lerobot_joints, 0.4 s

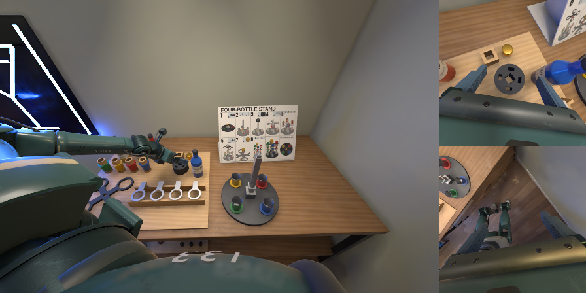R joints -6 126 39 117 -45 96 -136, 310 -278 460, 0 0 -100, 0 -100 0, 110. L joints 93 91 -126 105 -118 20 -153, 441 473 99, 64 -7 -77, -9 -100 2, 102. Torso joints 437. Base. Head 30 40. Camera 103 42 594, 66 38 -64, 50 -87 0
{"right_j1.pos": -6.3, "right_j2.pos": 125.6, "right_j3.pos": 38.6, "right_j4.pos": 116.7, "right_j5.pos": -44.8, "right_j6.pos": 96.4, "right_j7.pos": -136.0, "right_grip.pos": 100, "left_j1.pos": 93.2, "left_j2.pos": 91.2, "left_j3.pos": -126.4, "left_j4.pos": 104.6, "left_j5.pos": -118.0, "left_j6.pos": 19.6, "left_j7.pos": -153.2, "left_grip.pos": 92, "t1.pos": 436.9, "forward.pos": 0.0, "left.pos": 0.0, "turn_left.pos": 0.0, "pan.pos": 30.0, "tilt.pos": 40.1}

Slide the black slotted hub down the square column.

{"right_j1.pos": -6.3, "right_j2.pos": 125.6, "right_j3.pos": 38.6, "right_j4.pos": 116.7, "right_j5.pos": -44.8, "right_j6.pos": 96.4, "right_j7.pos": -136.0, "right_grip.pos": 100, "left_j1.pos": 89.9, "left_j2.pos": 87.1, "left_j3.pos": -127.9, "left_j4.pos": 100.9, "left_j5.pos": -122.7, "left_j6.pos": 15.2, "left_j7.pos": -146.6, "left_grip.pos": 92, "t1.pos": 436.9, "forward.pos": -0.1, "left.pos": 0.2, "turn_left.pos": 0.0, "pan.pos": 29.9, "tilt.pos": 40.0}
